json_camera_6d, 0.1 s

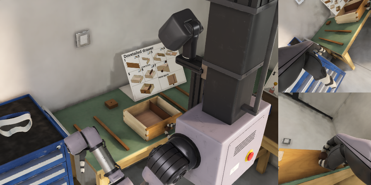R 158 197 1941, -60 -45 66, 43 -88 -20, 24, tips 15 26 124, 22 66 126, 5 65 125, -12 43 56, -28 40 51. L -251 299 1580, -1 83 55, 17 55 -82, 96, tips 15 12 123, 26 -106 124, 5 -106 126, -16 -107 122, -39 -99 105. Base. Camera 1281, 1 -83 -55
{"right": {"position": [0.158, 0.197, 1.941], "rotation": [-0.672, -0.170, -0.721, 0.434, -0.879, -0.197], "gripper": 0.024, "thumb": [0.015, 0.026, 0.124], "index": [0.022, 0.066, 0.126], "middle": [0.005, 0.065, 0.125], "ring": [-0.012, 0.043, 0.056], "little": [-0.028, 0.040, 0.051]}, "left": {"position": [-0.251, 0.299, 1.580], "rotation": [0.985, -0.087, 0.148, 0.172, 0.546, -0.820], "gripper": 0.096, "thumb": [0.015, 0.012, 0.123], "index": [0.026, -0.106, 0.124], "middle": [0.005, -0.106, 0.126], "ring": [-0.016, -0.107, 0.122], "little": [-0.039, -0.099, 0.105]}, "base": [0.000, 0.000, 0.000]}

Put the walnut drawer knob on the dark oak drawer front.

{"right": {"position": [0.158, 0.197, 1.942], "rotation": [-0.588, -0.319, -0.743, 0.542, -0.837, -0.070], "gripper": 0.010, "thumb": [0.017, 0.041, 0.120], "index": [0.021, 0.057, 0.123], "middle": [0.005, 0.060, 0.123], "ring": [-0.012, 0.043, 0.056], "little": [-0.028, 0.040, 0.051]}, "left": {"position": [-0.251, 0.299, 1.580], "rotation": [0.985, -0.087, 0.148, 0.172, 0.546, -0.820], "gripper": 0.096, "thumb": [0.015, 0.012, 0.124], "index": [0.026, -0.106, 0.125], "middle": [0.005, -0.106, 0.126], "ring": [-0.016, -0.107, 0.122], "little": [-0.040, -0.102, 0.103]}, "base": [0.000, 0.000, 0.000]}
